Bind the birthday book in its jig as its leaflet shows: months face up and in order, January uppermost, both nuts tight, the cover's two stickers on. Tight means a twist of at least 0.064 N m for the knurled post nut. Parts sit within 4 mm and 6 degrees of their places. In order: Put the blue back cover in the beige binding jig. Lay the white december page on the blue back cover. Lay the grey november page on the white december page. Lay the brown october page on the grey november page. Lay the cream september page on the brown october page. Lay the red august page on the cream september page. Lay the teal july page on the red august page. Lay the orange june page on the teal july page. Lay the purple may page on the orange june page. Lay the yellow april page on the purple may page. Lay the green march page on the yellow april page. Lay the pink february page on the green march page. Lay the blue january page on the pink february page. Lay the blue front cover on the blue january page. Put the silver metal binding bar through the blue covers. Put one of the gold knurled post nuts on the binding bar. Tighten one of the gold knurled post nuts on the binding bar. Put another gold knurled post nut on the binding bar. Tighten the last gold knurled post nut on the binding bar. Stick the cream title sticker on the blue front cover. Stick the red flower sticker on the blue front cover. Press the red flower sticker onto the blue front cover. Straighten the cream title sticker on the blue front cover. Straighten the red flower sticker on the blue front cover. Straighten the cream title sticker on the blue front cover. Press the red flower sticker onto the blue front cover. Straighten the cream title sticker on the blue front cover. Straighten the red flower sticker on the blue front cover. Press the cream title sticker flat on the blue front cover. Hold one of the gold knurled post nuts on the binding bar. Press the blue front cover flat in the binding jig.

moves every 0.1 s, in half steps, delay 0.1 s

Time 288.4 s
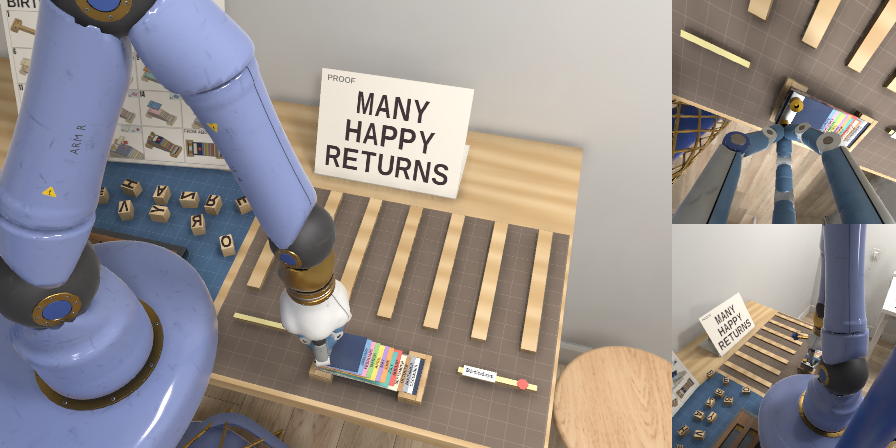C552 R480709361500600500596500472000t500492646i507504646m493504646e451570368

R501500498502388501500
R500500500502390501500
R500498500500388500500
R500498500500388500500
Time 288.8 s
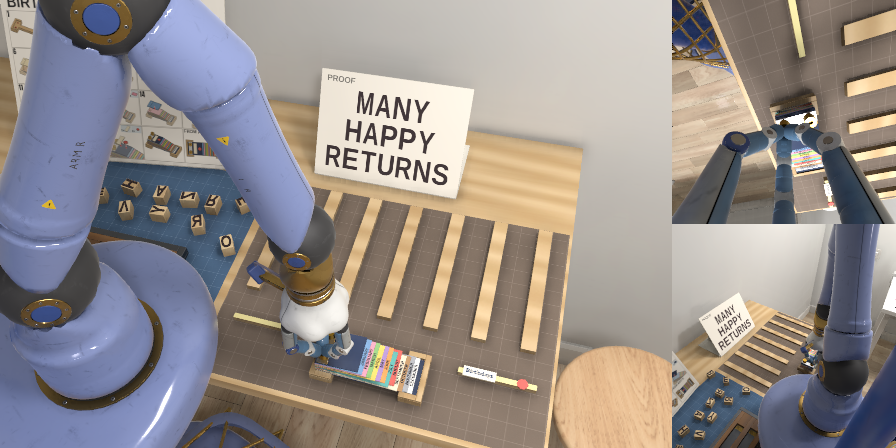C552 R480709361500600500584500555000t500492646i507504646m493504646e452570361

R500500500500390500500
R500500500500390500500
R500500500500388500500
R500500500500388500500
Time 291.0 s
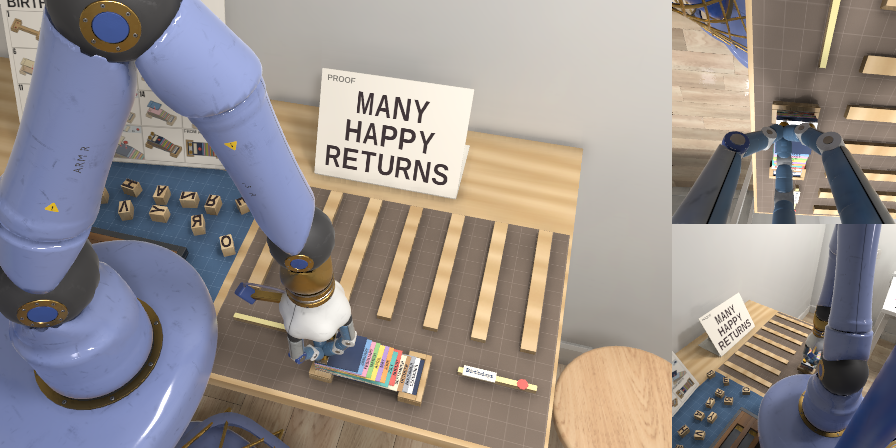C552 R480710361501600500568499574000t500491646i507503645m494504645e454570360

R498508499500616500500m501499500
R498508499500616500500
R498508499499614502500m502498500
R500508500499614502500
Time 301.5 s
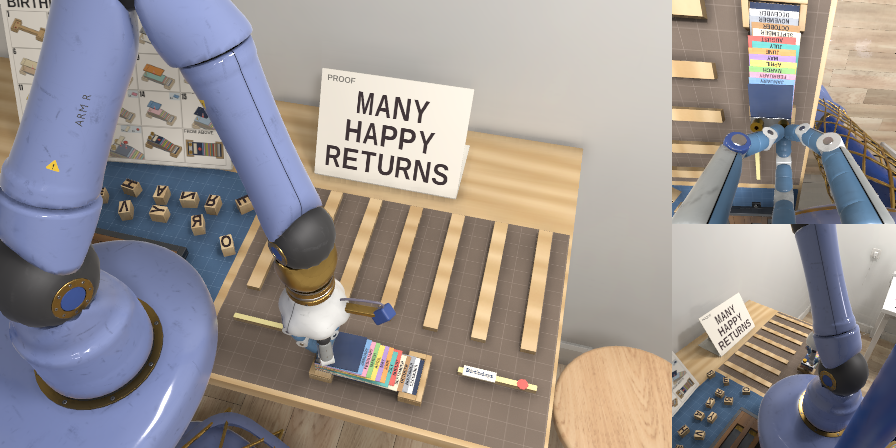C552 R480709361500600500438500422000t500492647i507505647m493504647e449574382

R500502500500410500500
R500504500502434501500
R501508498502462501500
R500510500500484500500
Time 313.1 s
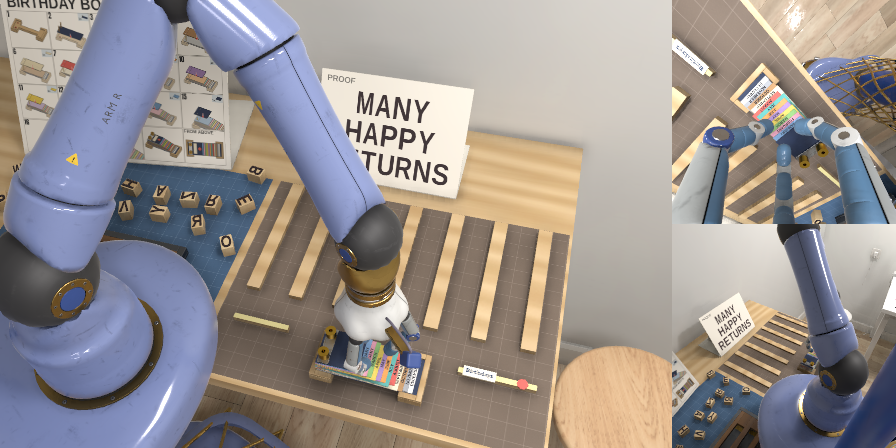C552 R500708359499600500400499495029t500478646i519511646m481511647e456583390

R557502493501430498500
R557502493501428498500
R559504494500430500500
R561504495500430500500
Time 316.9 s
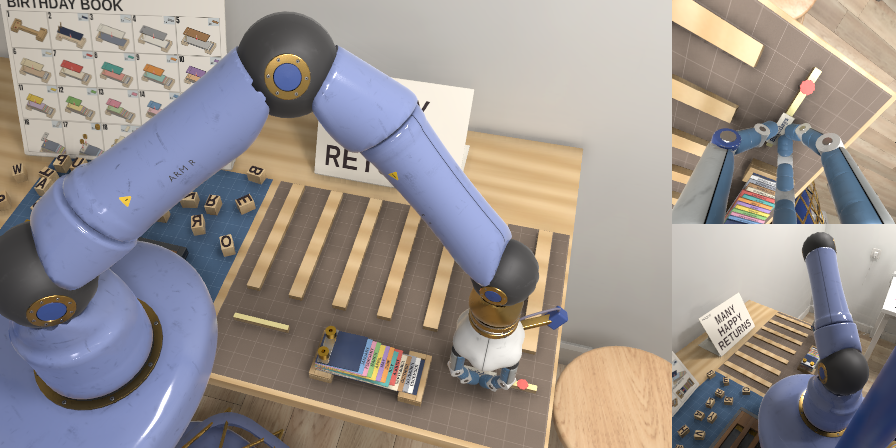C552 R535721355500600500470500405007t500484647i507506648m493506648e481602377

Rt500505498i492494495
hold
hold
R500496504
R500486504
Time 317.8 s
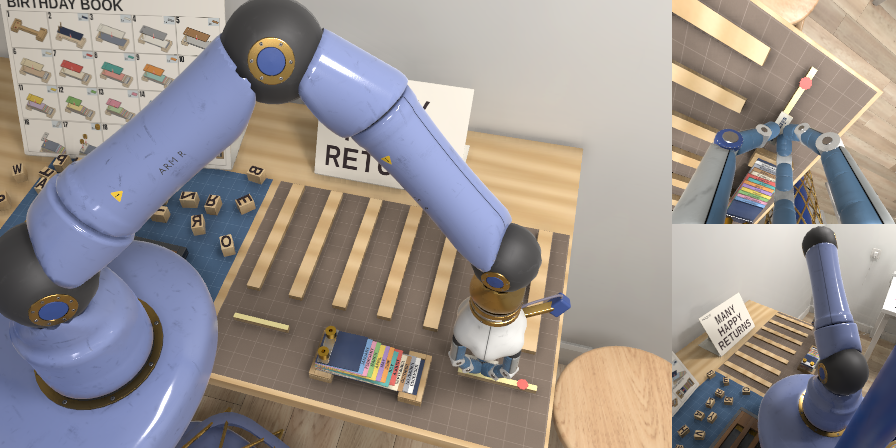C552 R534713355500600500474500404003t500486647i507504646m494504647e478597377

R453462504500436500500
R442484504499430502500
R437496507499426502500
R439500507499426502500
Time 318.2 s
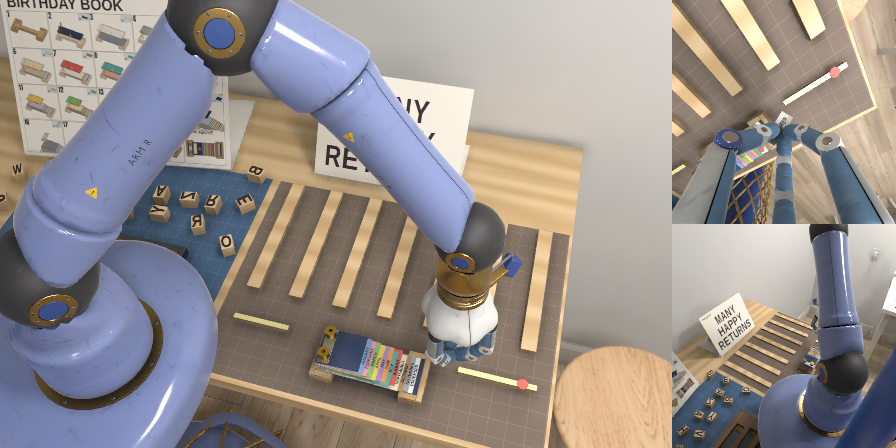C552 R525706356501600500516500401003t500485647i507504646m494503647e470586373

R439500505499426502500
R439500505501426503500
R437500507501426503500
R432498507499428502500
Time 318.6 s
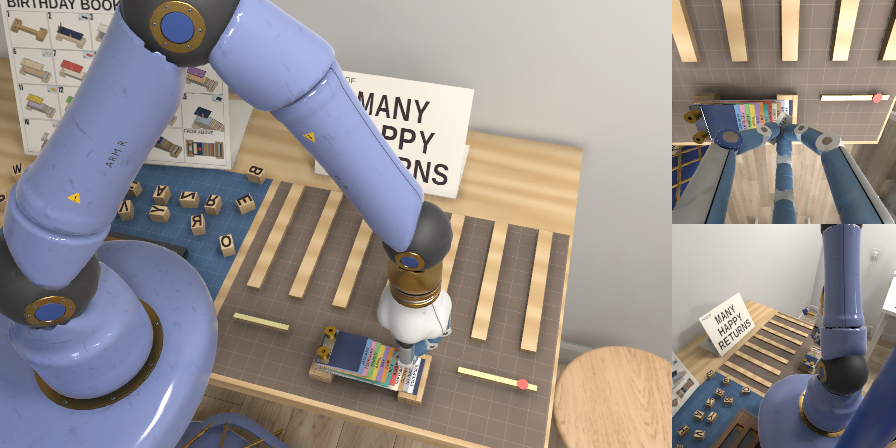C552 R510706357500600500573500431003t500485647i507504646m494503647e464578367

R426500506499438502500
R423504508501448503500
R437506507502470501500
R455508503
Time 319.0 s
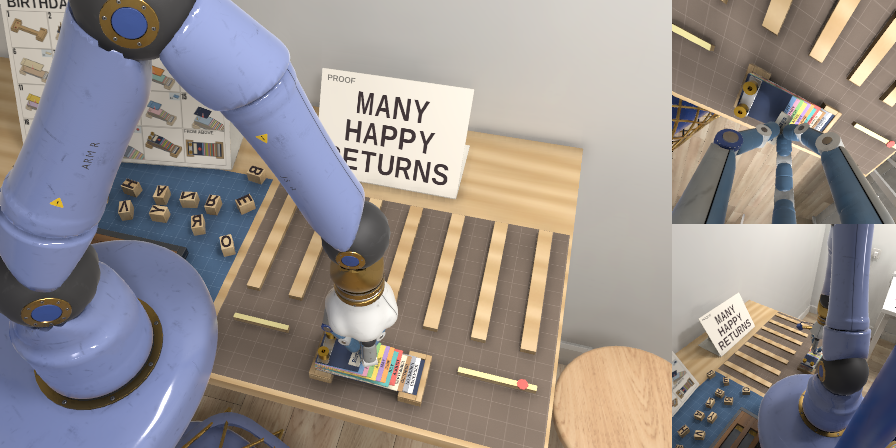C552 R493707359500600500595500469003t500485647i507504646m494503647e457572363

R473508502499500502500
R487504501
R495502502
R497500501
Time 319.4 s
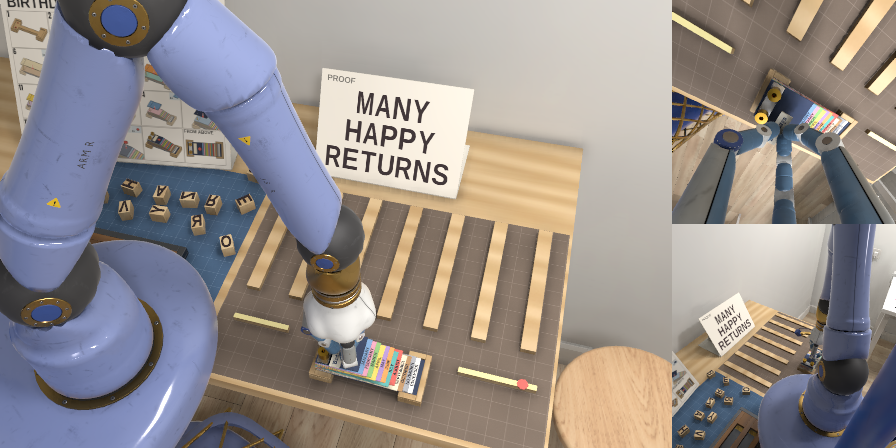C552 R488708359500600500596500470003t500485647i507504646m494503647e455571362

hold
hold
R507504509
R511508520
R508510518
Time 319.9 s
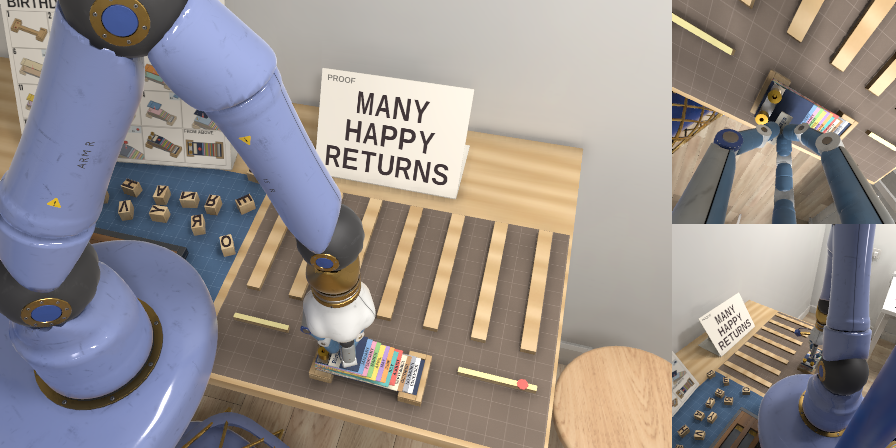C552 R488709360500600500595500470003t500485647i507504646m494503647e456571363

R501510509500498500500
R498512504
R499514502
R500514500
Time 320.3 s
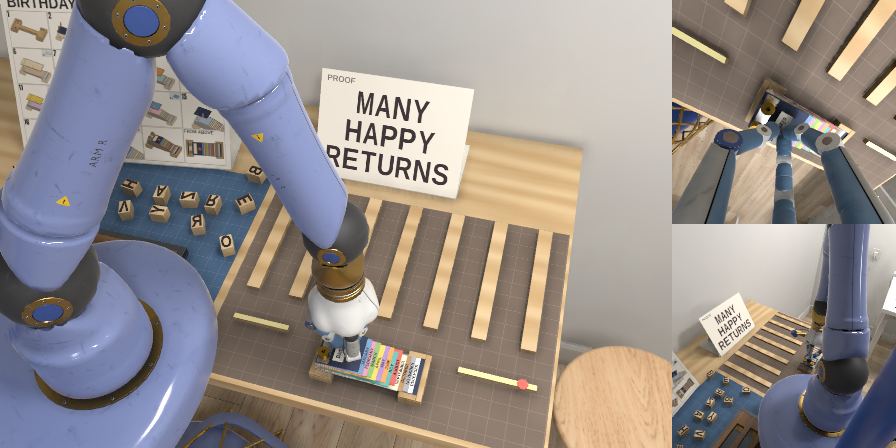C552 R489711363500600500596500471003t500485647i507504646m494503647e458573365

R501512498
R501510498
R500506500
hold
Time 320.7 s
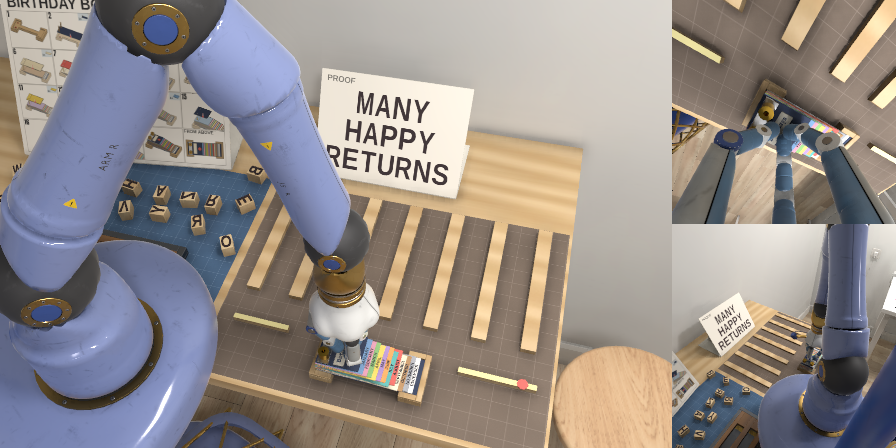C552 R489714363500600500596500471003t500485647i507504646m494503647e461575364

R500504500
hold
hold
Rt500501500i499500500m498501500
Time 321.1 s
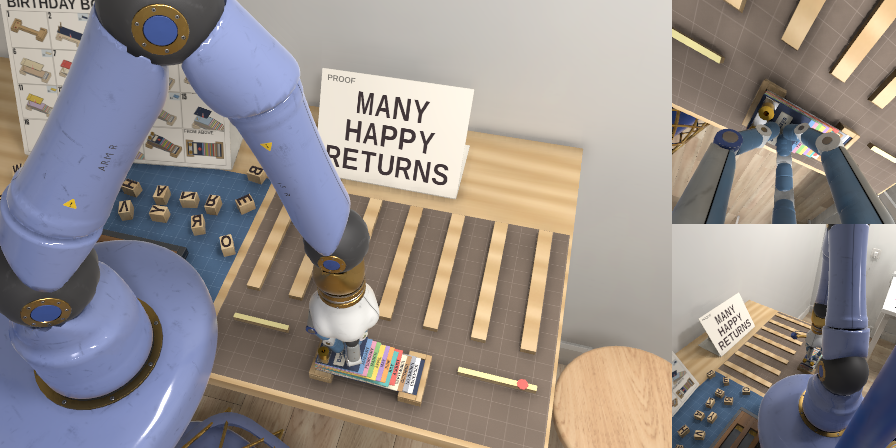C552 R489714363500600500596500471003t500486646i507504646m494503647e461575364

Rt500500501i499500500
Rt500499500i500499500
Rt500499500i500499500m498501500
hold
hold
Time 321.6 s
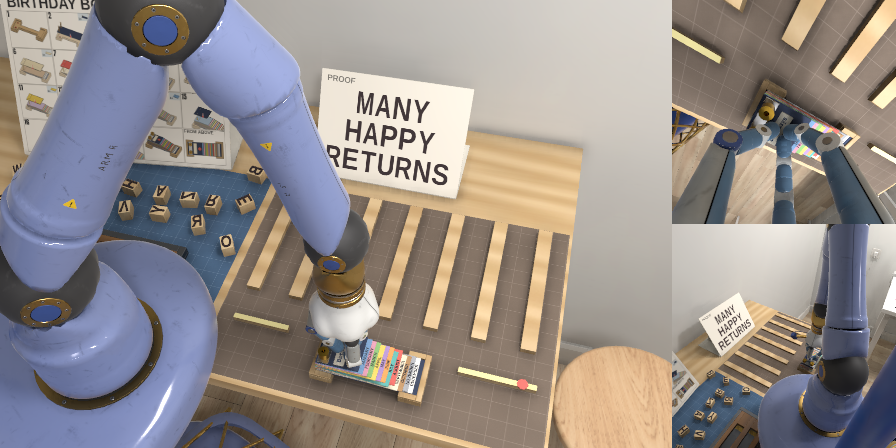C552 R489714363500600500596500471005t500485646i507504646m492504646e461575364

Rm499502500
hold
Rm499502500
Rm498501500
Rm497501500
hold
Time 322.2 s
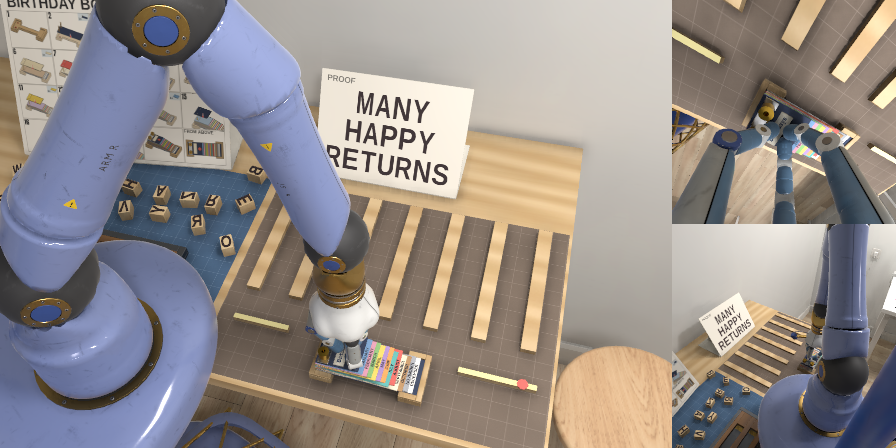C552 R489714363500600500596500471007t500485646i506504646m490506646e461575364

Ri502501500
hold
Rm500500501
Rm501499500
Ri502500500
hold
Ri502500500
hold
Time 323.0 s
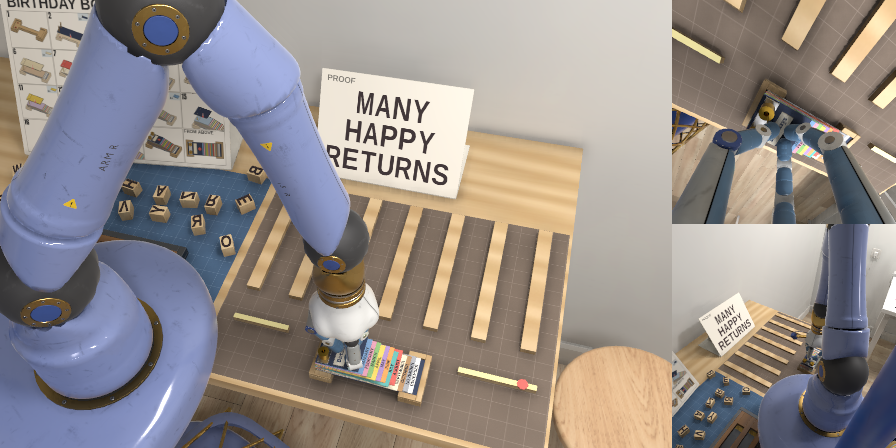C552 R489714363500600500596500471008t500486646i508505645m489507646e461575364

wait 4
Ri502501500m499500501
Rm498501501
hold
Ri501500500
R500502500t500499500i499499500m500500501
R500500500i499500500m499500500
Rt500498500i500501500m498501500
Rt500497500i504502500m496502500
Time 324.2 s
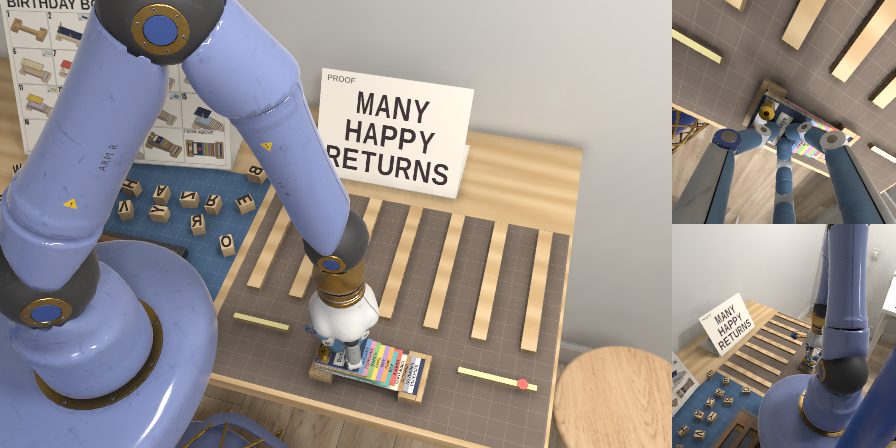C552 R489714363500600500596500471009t500485646i509505645m489506646e461575364

Rt500495500i507504500m495503500
R500498500t500495501i506503501
Rt500498501i505503501m497502500
hold
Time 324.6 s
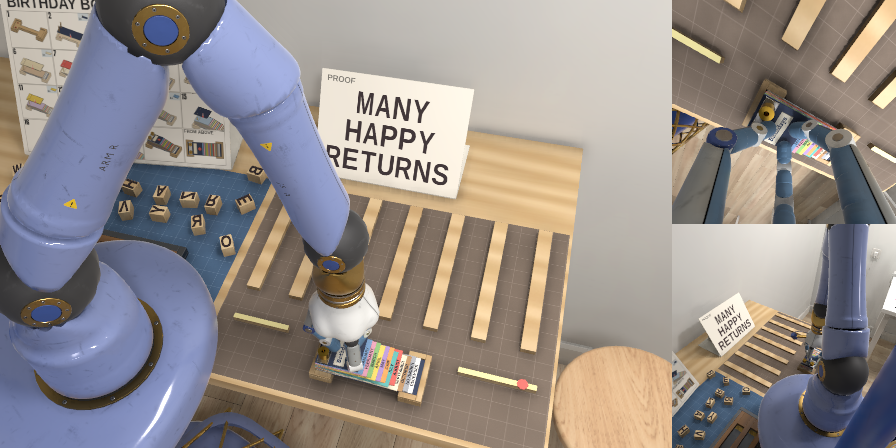C552 R489714363500600500596500471020t500480646i514508646m485509646e461575364

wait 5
Rt500499500
hold
hold
hold
hold
R499496502
R500492500t500499501
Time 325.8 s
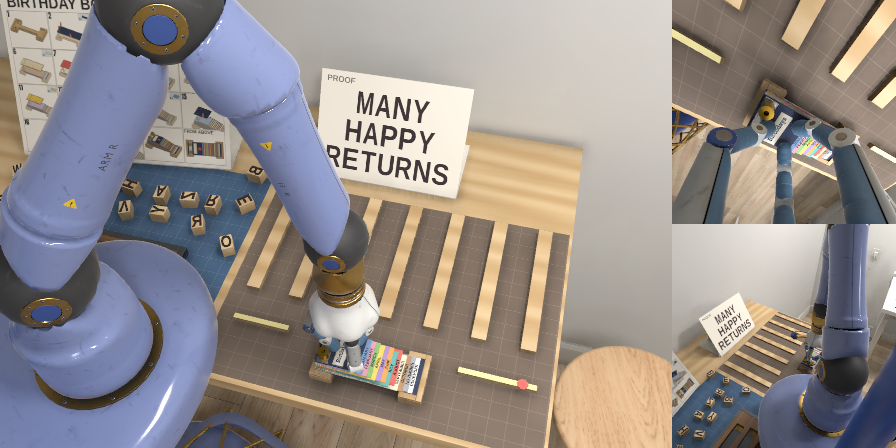C552 R489714363500600500596500471023t500481646i517510646m483510646e461575364

R510494497
R517498496
R512502496
R503506499
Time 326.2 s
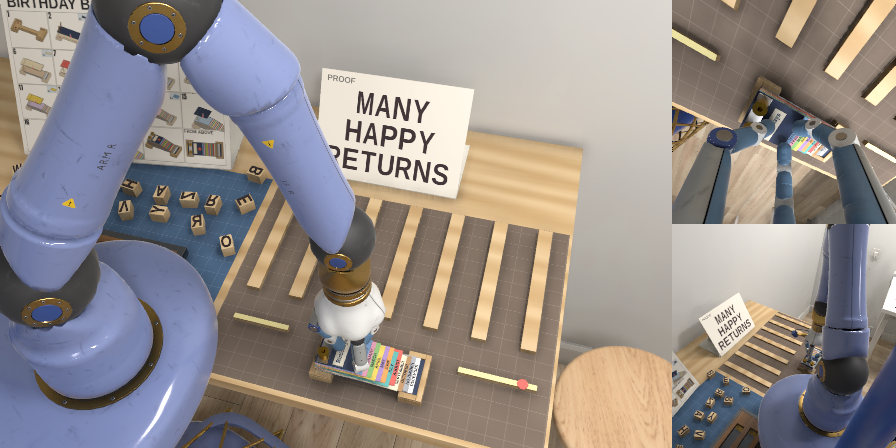C552 R491713362500600500596500471024t500480647i517510646m483510646e460575364

R500508500
R500506500i501500500
hold
R502504501
R502500501
R502494501
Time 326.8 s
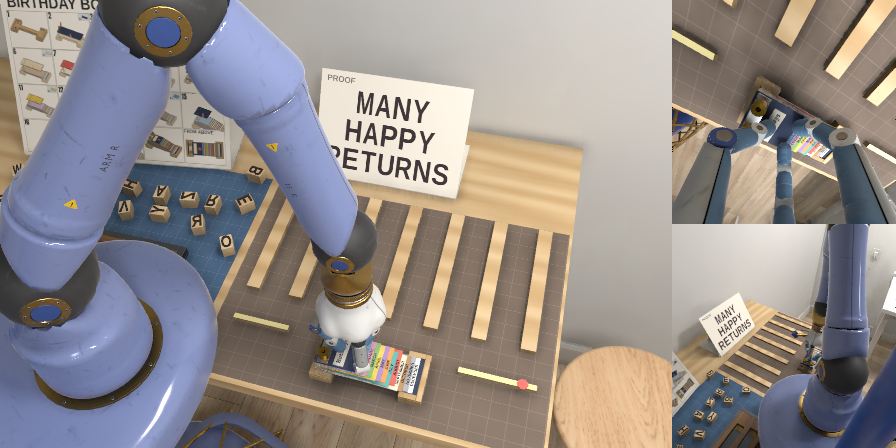C552 R491714362499600500596500471024t500480647i517510646m483510646e461575364

R500486500
R498478499
R500484500
hold
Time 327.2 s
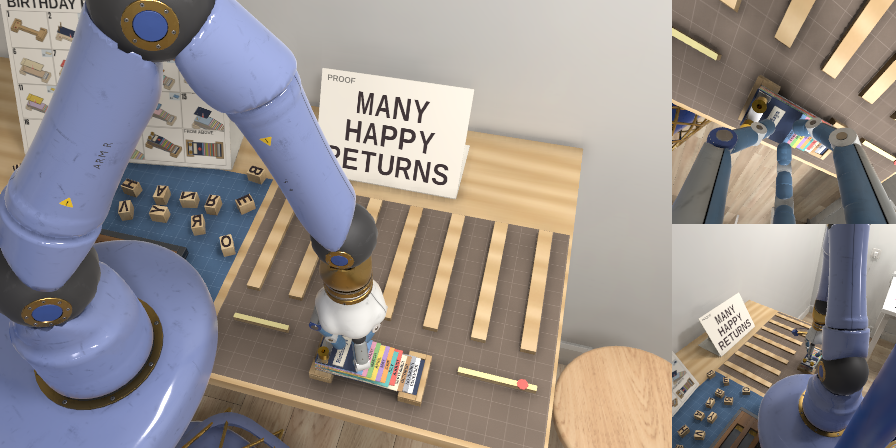C552 R492711362500600500596500471024t500480647i517510646m483510646e459574364

hold
hold
R517494496t500499499i501501500m498501500
R542488491
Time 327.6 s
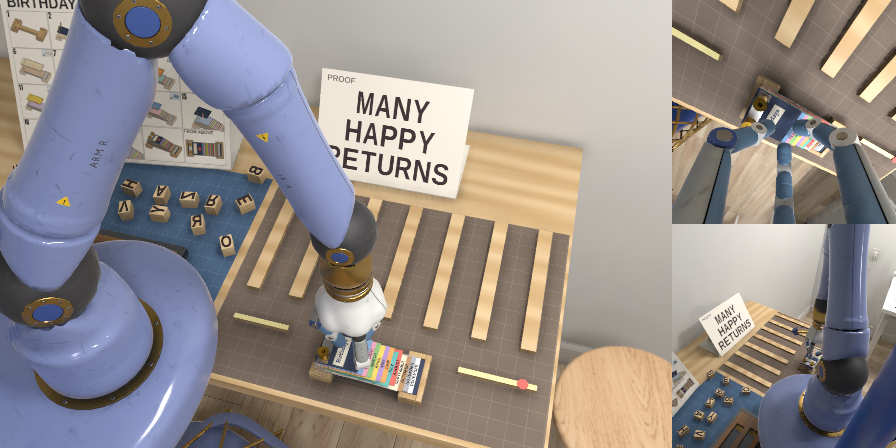C552 R492710362500600500596500471024t500480647i517510646m483510646e458573364

R578494484t500499500
R604502478
R618504475
R621504474501502498500
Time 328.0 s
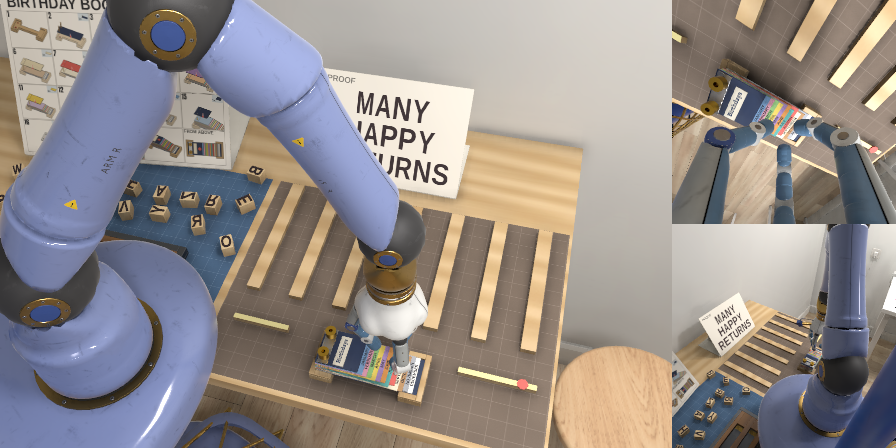C552 R507709359499600500596501471027t500478647i518511646m481511646e464578364

R621504474
R623504475
R620508476
R609512477
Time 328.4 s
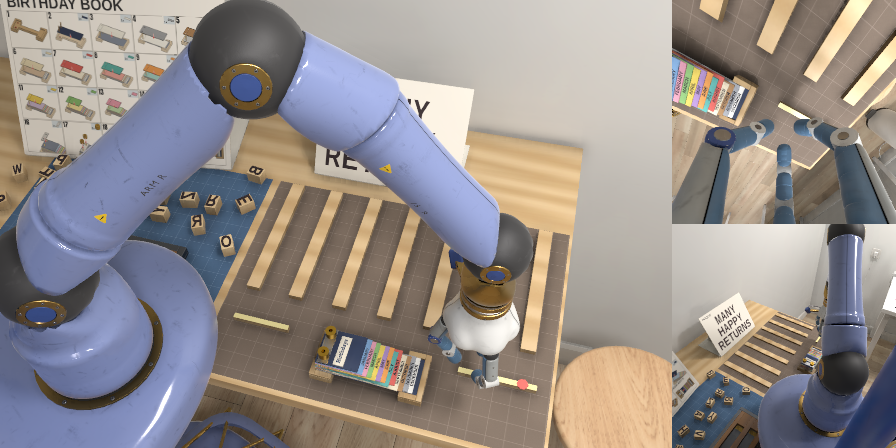C552 R535710354499600500595501470027t500478647i518511646m481511646e478590362

R576526484
R538536492
R513524499
hold
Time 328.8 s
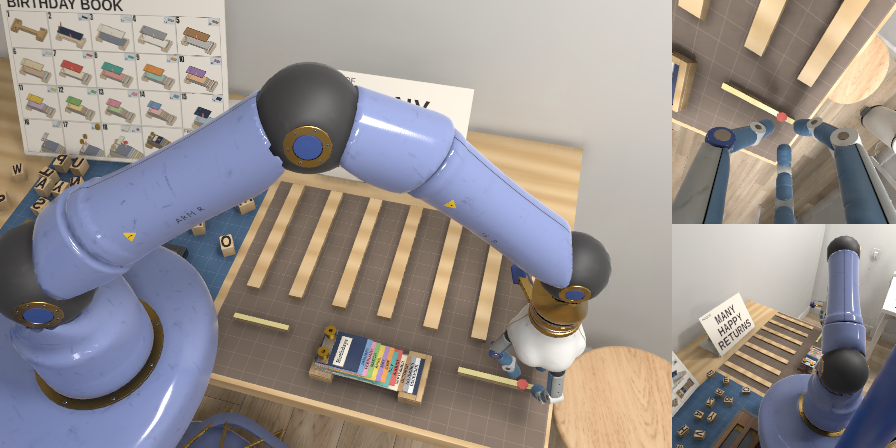C552 R551715351499600500596501470027t500478647i518511646m481511646e487604359

hold
R500500500
R497502501
R491512505
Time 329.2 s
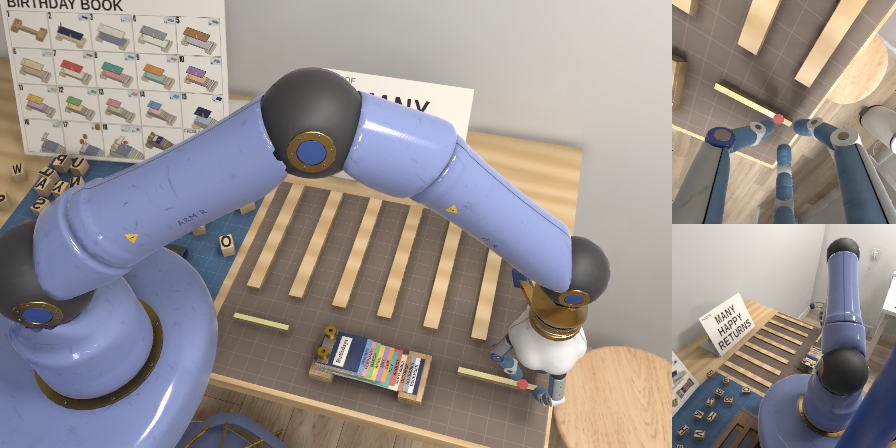C552 R552716351500600500596500470027t500478647i518511646m481511646e487604359

R485522509
R489524506
R497516503
R500510500
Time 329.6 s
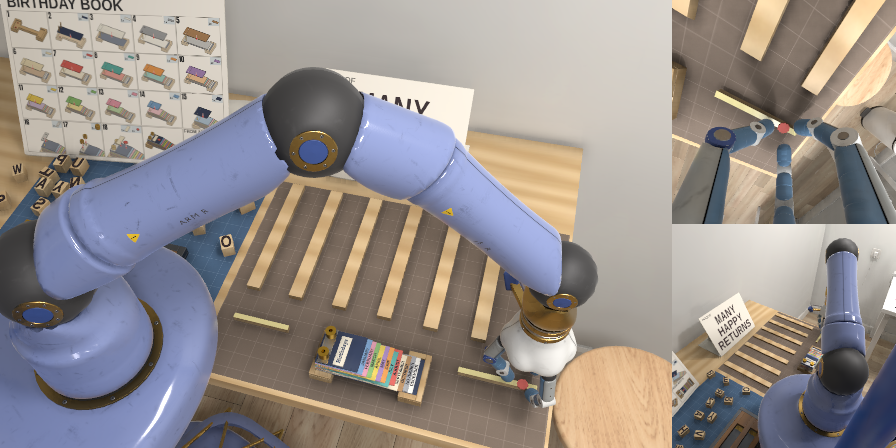C552 R550720352500600500596500470027t500478647i518511646m481511646e487605360

R500506500
R500504500
hold
hold
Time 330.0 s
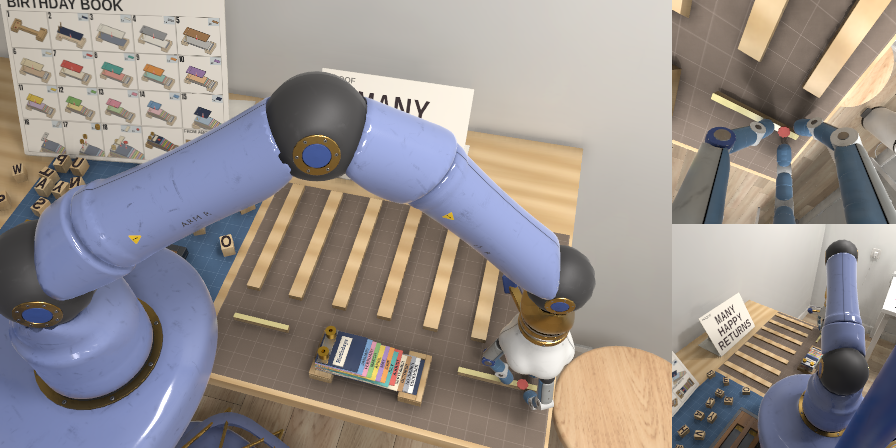C552 R549721352500600500596500470027t500479647i518511646m481511646e488606360

Rt500505500i496498500m503498500
hold
Rt500505500i496498500m504498500
Rt500505500i496497500m504498500
Rt500505500i496497500m504498500
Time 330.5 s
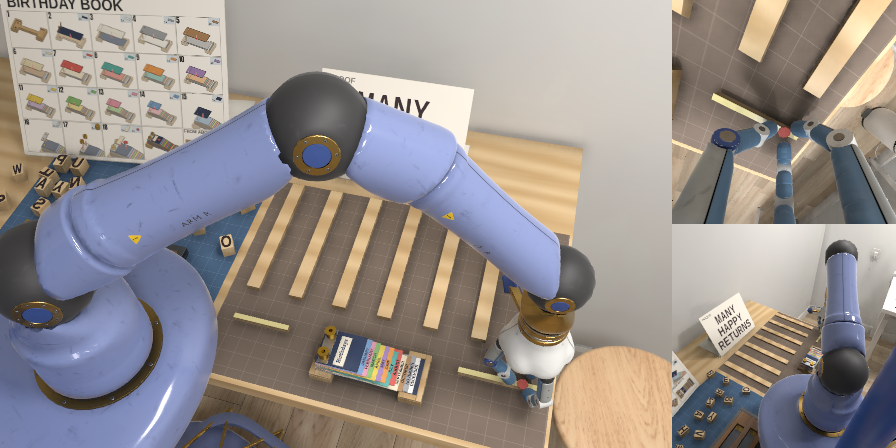C552 R549721352500600500596500470019t500483647i515509646m485509646e488606360

Rt500505500i496497500m504498500
Rt500505500i496498500m504498500
Rt500505500i496498500m504497500
Rt500505500i496498500m504497500
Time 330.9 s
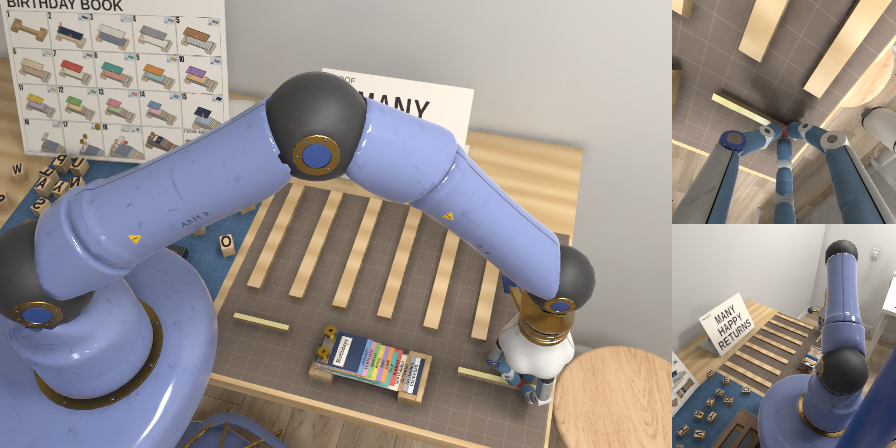C552 R549721352500600500596500470008t500489647i510506647m489507646e488606360

Rt500505500i495497500m504497500
Rt500505500i495497500m504497500
Rm505497499
Rt500503498i495498497m504498498
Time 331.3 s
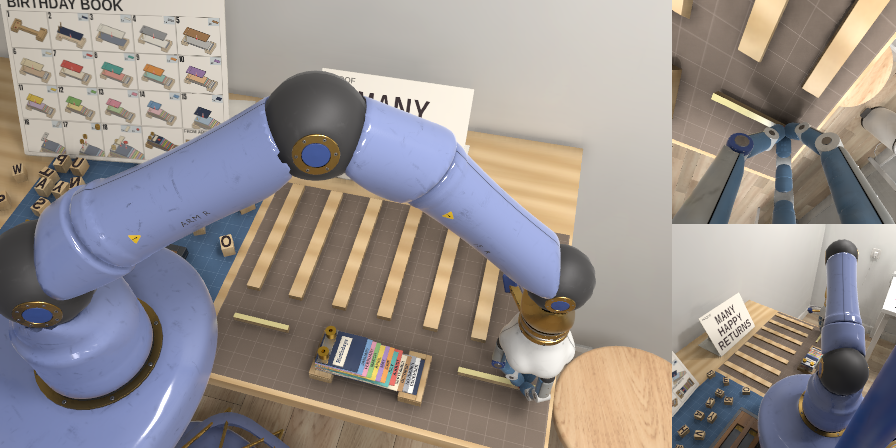C552 R550721352500600500596500470001t500493648i508504648m491505647e488606360

Rt500506496i491495494m508496495
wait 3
R500498500
R500488500
R500472500
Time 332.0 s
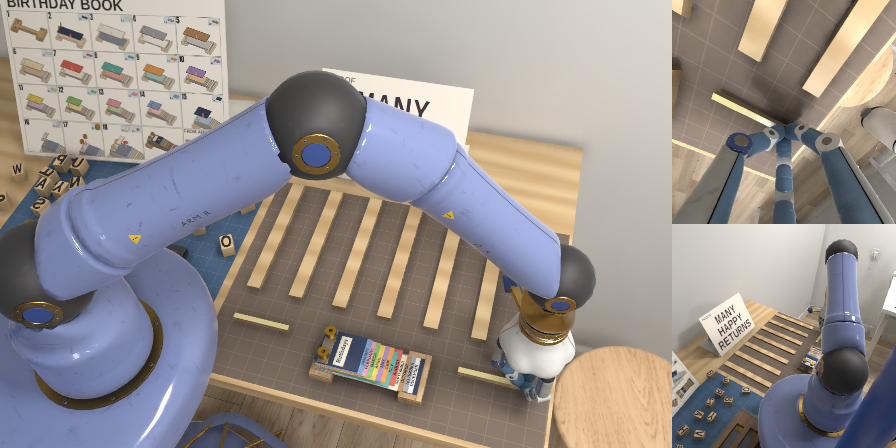C552 R550721352500600500596500470000t500493647i507504647m492505647e488606360

R496456500
R477442504
R456434506
R425456510
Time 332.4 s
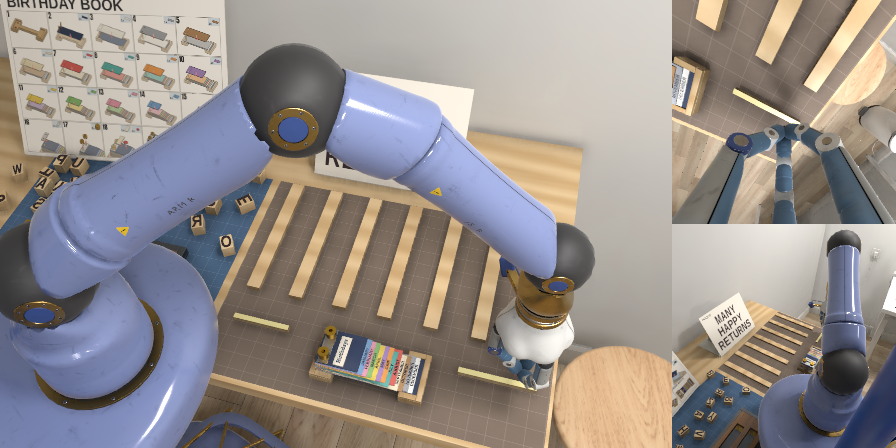C552 R548712352501600500596500470000t500493647i507504647m492505647e484598360

R400484513
R390498515
R390500515
R388500515
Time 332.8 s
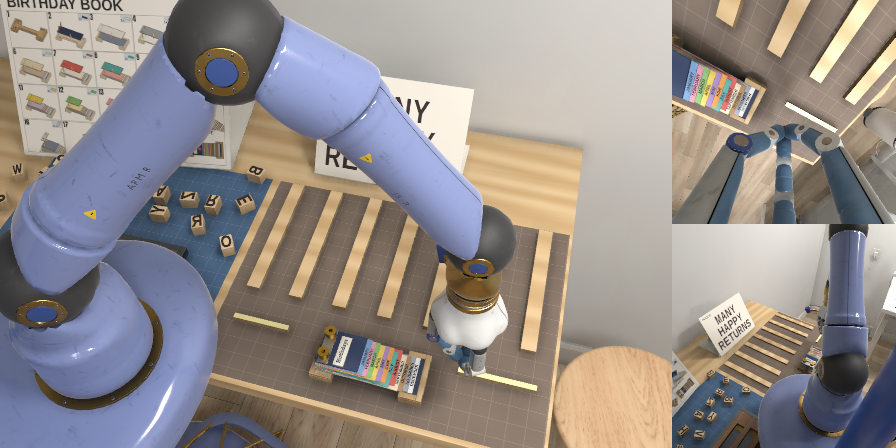C552 R525706355501600500596499470000t500493647i507504647m492505647e472584362

R391500514
R390502515
R399504515
R426506511
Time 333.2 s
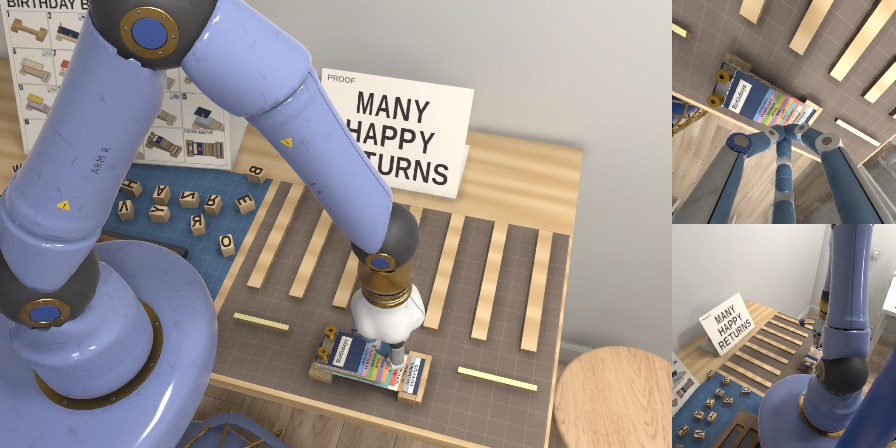C552 R503706358501600500595499470000t500493647i507504647m492505647e460574362

R456508506
R478506502
R488504502
hold
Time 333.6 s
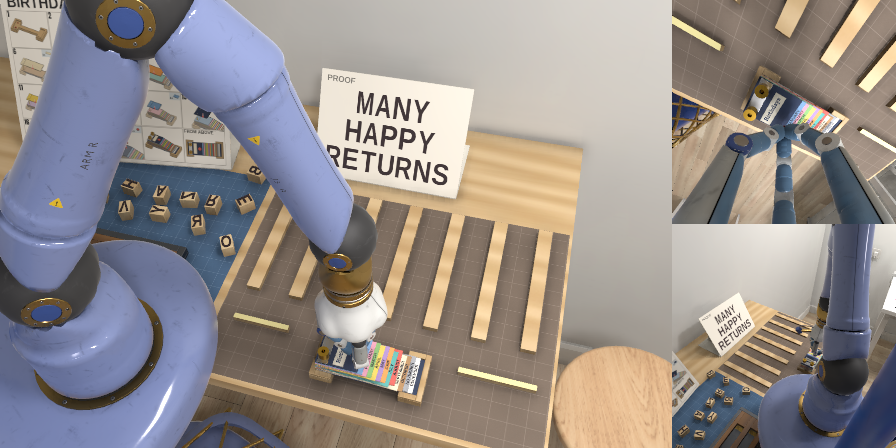C552 R492708359501600500595499470000t500493647i507504647m492505647e456572362

hold
R500500500
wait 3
R506504507
R511510515
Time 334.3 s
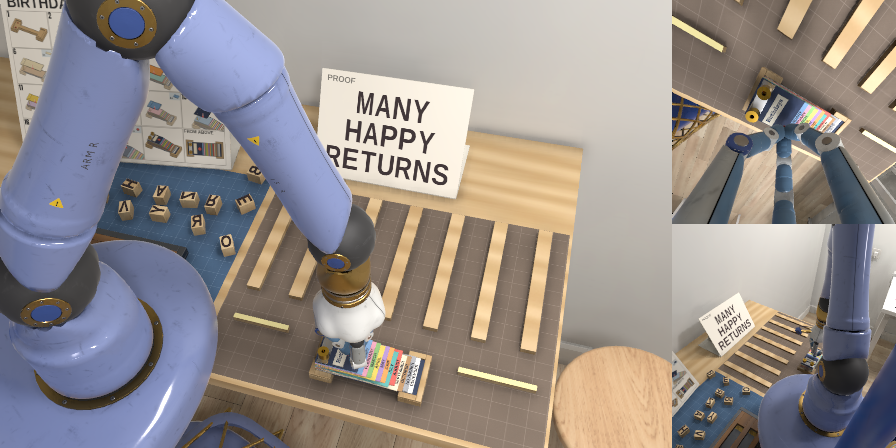C552 R491708359500600500595500470000t500493647i507504647m492505647e457572362

R507512514
R499512508
R498512504
R500514500
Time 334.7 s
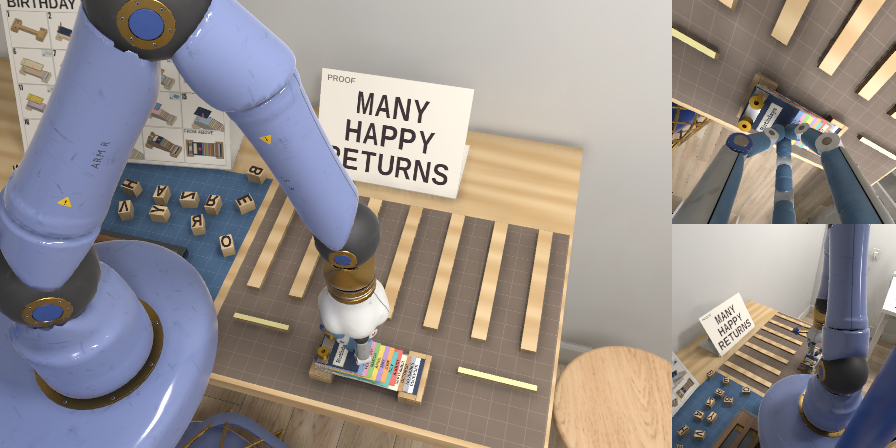C552 R492711362500600500595500470000t500493647i507504647m492505647e459574364

R500514500
R500512500
R500508500
R500506500
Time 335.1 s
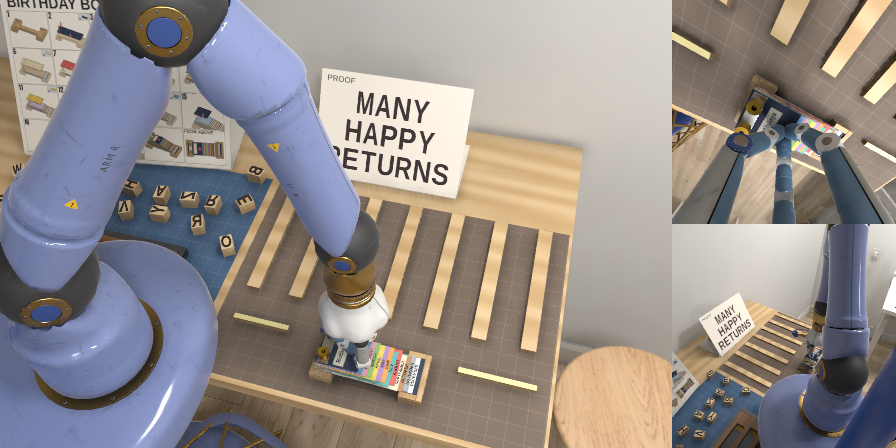C552 R492714362500600500595500470000t500493647i507504647m492505647e462576364

hold
hold
R500504500
R500502500
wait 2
Rt500498500i502501500m498501500
hold
R500500500
Rt500497500i502501500m498501500
Rt500497501i502501500m498501500
Rt500499501
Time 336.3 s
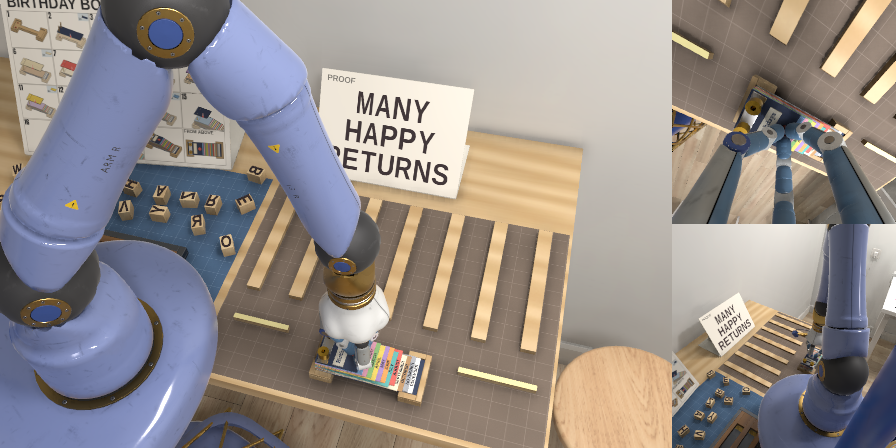C552 R493714362500600500595500470005t500491647i509505647m490506647e462576364

Rt500501500i502501500m498501500
Rt500502500
Rt500503499
Rt500502500
hold
